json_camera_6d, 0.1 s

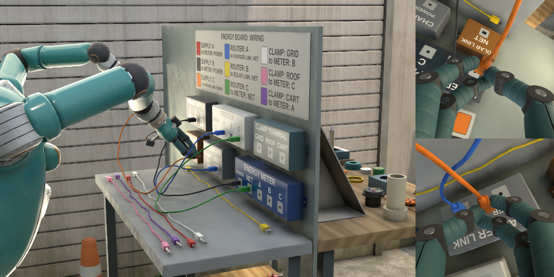R -49 47 1844, 64 65 41, -11 -46 88, 0, tips 0 -9 144, 12 13 147, -12 -3 142. L -199 -113 1967, 64 68 37, -59 12 79, 0, tips 0 8 144, 12 -14 147, -12 3 144. Base. Camera 510, -1 -98 -19
{"right": {"position": [-0.049, 0.047, 1.844], "rotation": [-0.760, 0.610, 0.223, -0.106, -0.455, 0.884], "gripper": 0.000, "thumb": [0.000, -0.009, 0.144], "index": [0.012, 0.013, 0.147], "middle": [-0.012, -0.003, 0.142]}, "left": {"position": [-0.199, -0.113, 1.967], "rotation": [-0.492, 0.725, -0.481, -0.595, 0.123, 0.794], "gripper": 0.000, "thumb": [0.000, 0.008, 0.144], "index": [0.012, -0.014, 0.147], "middle": [-0.012, 0.003, 0.144]}, "base": [0.000, 0.000, 0.000]}

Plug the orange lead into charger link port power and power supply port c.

{"right": {"position": [-0.044, 0.063, 1.863], "rotation": [-0.768, 0.602, 0.220, -0.096, -0.447, 0.889], "gripper": 0.000, "thumb": [0.000, 0.004, 0.138], "index": [0.012, -0.007, 0.138], "middle": [-0.012, -0.007, 0.141]}, "left": {"position": [-0.199, -0.113, 1.967], "rotation": [-0.493, 0.725, -0.481, -0.595, 0.123, 0.795], "gripper": 0.000, "thumb": [0.000, -0.005, 0.137], "index": [0.012, 0.002, 0.141], "middle": [-0.012, 0.010, 0.140]}, "base": [0.000, 0.000, 0.000]}
